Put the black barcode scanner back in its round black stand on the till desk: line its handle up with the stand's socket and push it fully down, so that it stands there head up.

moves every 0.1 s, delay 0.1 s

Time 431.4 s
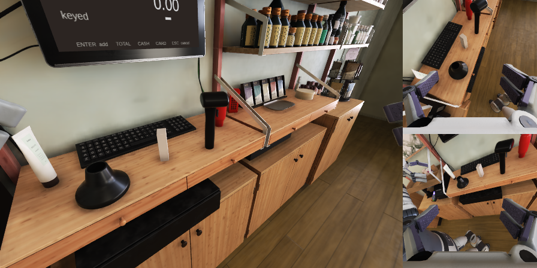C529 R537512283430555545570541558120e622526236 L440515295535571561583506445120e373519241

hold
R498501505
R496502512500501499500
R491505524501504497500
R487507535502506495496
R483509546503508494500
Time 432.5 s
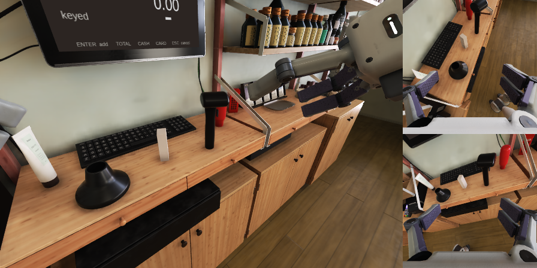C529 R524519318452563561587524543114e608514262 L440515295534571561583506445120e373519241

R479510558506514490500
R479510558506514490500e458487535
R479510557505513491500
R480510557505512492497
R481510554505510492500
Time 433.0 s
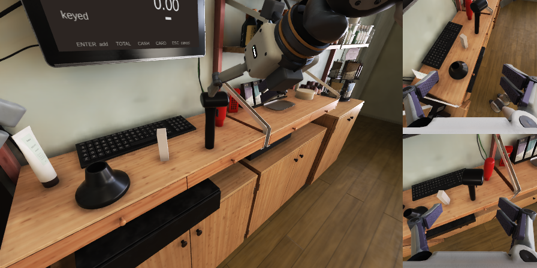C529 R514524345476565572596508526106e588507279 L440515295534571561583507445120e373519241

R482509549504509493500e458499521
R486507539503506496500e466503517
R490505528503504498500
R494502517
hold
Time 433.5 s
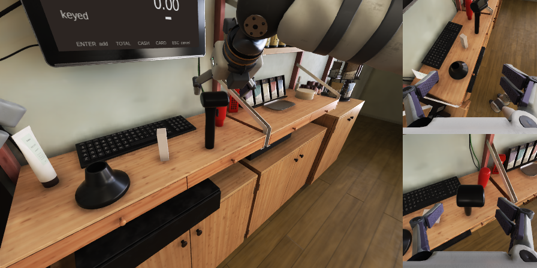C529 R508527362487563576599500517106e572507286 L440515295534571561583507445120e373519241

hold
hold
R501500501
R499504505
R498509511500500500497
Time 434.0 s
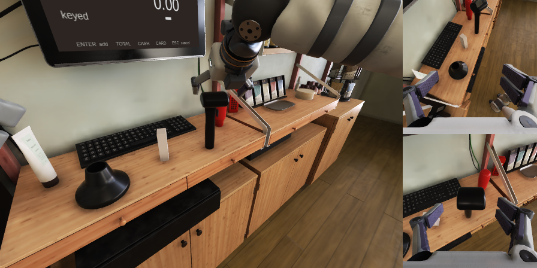C529 R508528364487563577599500517106e572508286 L440515295535571561583506445120e373519241

R496517520
R496521526500500500488
R496523527e488516510
R497520525501500500496e488517509
R497517520
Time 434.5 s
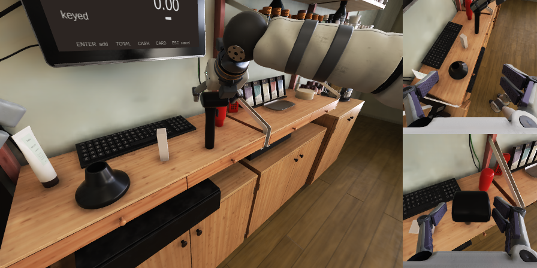C529 R506537374487563576599500517091e566514290 L440515295535571561583506445120e373519241

R497512515
R498507508
hold
R500500500
R500499500500500500473
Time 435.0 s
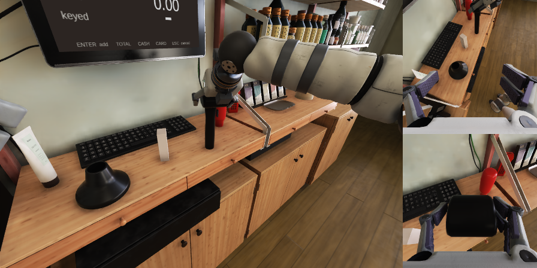C529 R505540378487563577599500517091e564516292 L440516295535571561583506445120e373519241

hold
R500500500
hold
hold
hold
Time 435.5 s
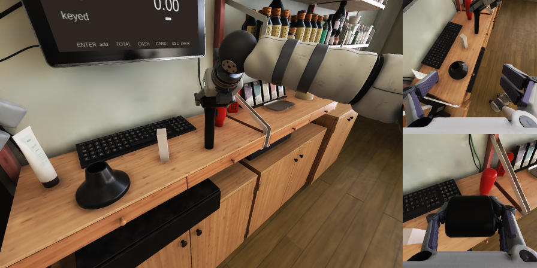C529 R505540378487563577599500517076e564516292 L440516295535571561583506445120e373519241

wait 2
R501493498
R501485496
R501471492
R499462486500499501500
R491457476500496501500e501480492
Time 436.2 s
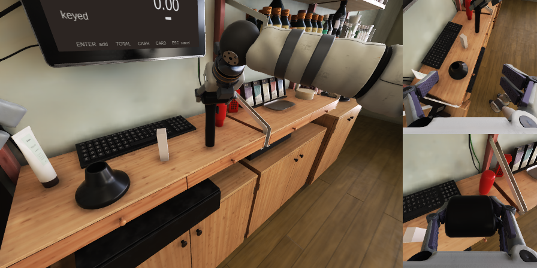C529 R506531375487563577599500517076e564511290 L440515295535571561583506445120e373519241

R482460469500493500500e501483492
R472469462500489500500
R466478459500487500500
R461486458500486500500
R459489459500485500500e494494498
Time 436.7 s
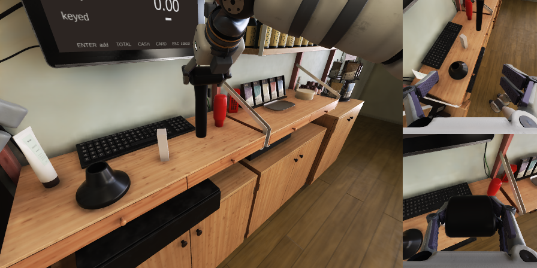C529 R495519360476563574595500531076e564504286 L440516295535571561583506445120e373519241

R455491462500484500500
R452492464500483500500
R449493468500483500500
R447494471500483500500e473500502
R445495477500484501500e468503503
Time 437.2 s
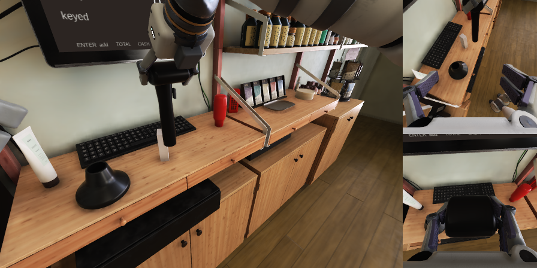C529 R472515343458563565584499555076e556501286 L440516295535571561583506445120e373519241

R444497480500485501500e463504502
R444496483500487501500e459501498
R444499484500488501500e457503496
R450500487501492501500e459503494
R457503489501495501500
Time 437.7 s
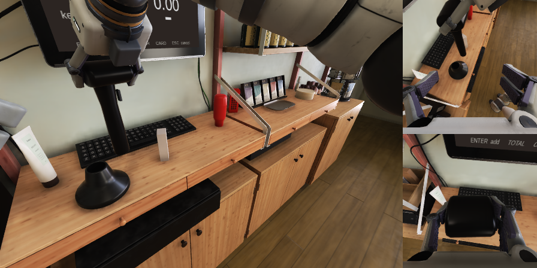C529 R446514334444563553569500572076e536503285 L440515295534571561583506445120e373519241

R471507493
R484510496
R495507499
hold
hold
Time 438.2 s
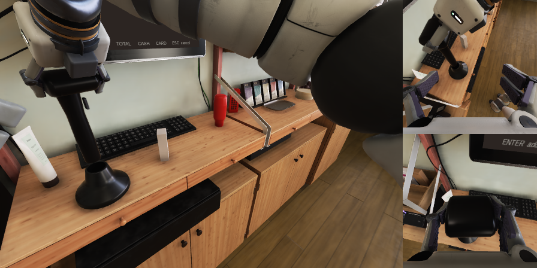C529 R435517332442562553567500574076e530504284 L440515295535571561583506445120e373519241

R500505500
R500511501
R500517501
R501520500499500499500
R501522499
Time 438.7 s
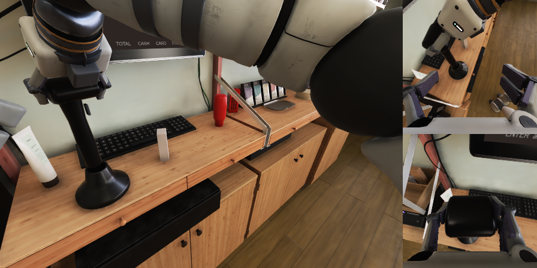C529 R435523332442563553567500574076e531506285 L440515295535571561583506445120e373519241

R500522499e505511506
R500523500
R500523500
R500520500
R500516499
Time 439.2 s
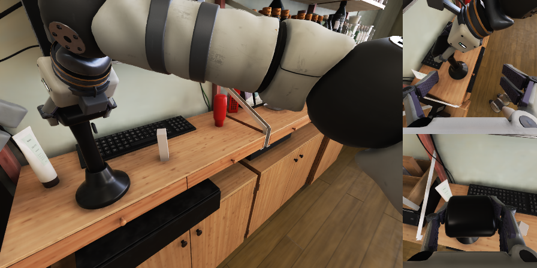C529 R435533332443563552567500574076e533510288 L440516295535571561583506445120e373519241

R500513500
R500511499
hold
R499511500
hold
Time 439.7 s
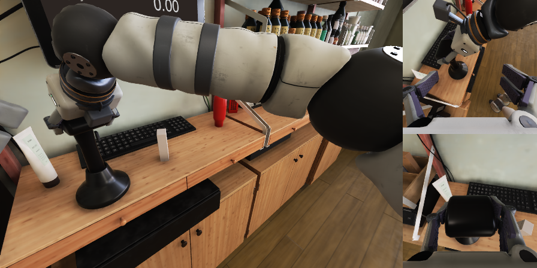C529 R435536333442562553567500574076e534511289 L440516295535571561583506445120e372519242

hold
R499506500
R498503500499500499518
R498502500
hold
hold
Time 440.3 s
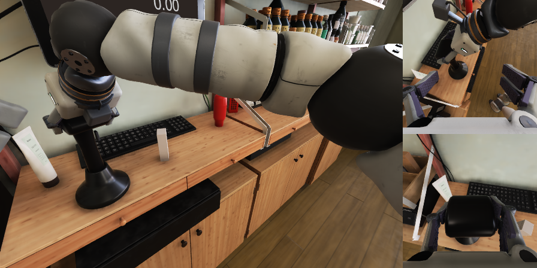C529 R435536332443563552567500574080e533511288 L440516295535571561583506445120e373519241

R500499500
hold
R501499500500500500508
R504496497e504502502
R508492493500500500507e508497501
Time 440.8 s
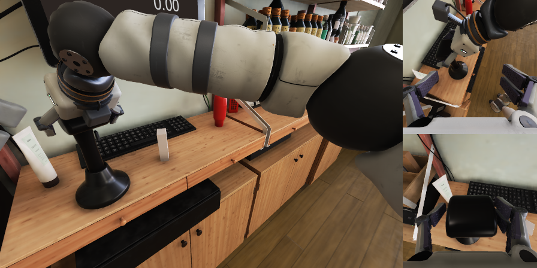C529 R436535332443563552567500574102e534511289 L440516295535571561583506445120e373519241

R514486488e516492500
R519480483e520486498
R524477478e525484497
R527476476e527484496
R526477476e526485495
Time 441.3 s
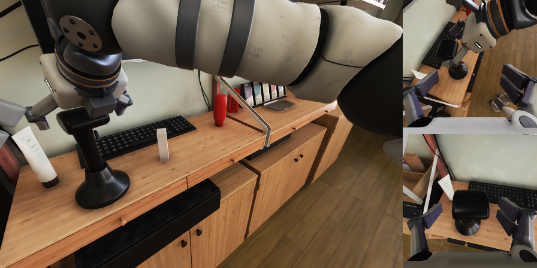C529 R445526323442563553567500574110e544505288 L440515295535571561583506445120e373519241

R523481478
R518487484
R512491489
R507496494
hold
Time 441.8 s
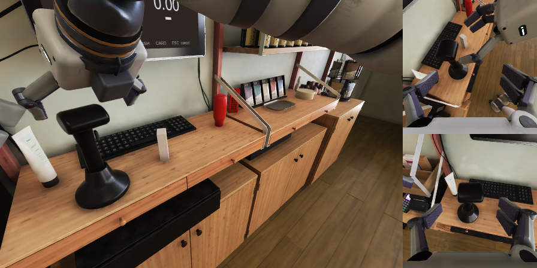C529 R453520316442563552567500574110e551500286 L440515295535571561583506445120e373519241

hold
hold
hold
hold
hold
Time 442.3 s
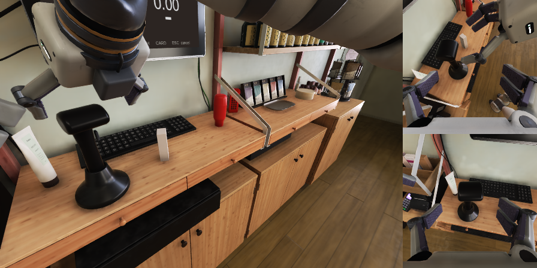C529 R453520316443563552567500574110e552500286 L440515295535571561583506445120e373519241

hold
hold
hold
hold
hold
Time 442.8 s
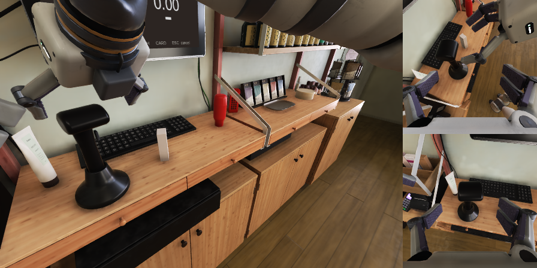C529 R453520316443563552567500574110e552500286 L440515295535571561583506445120e373519241

done
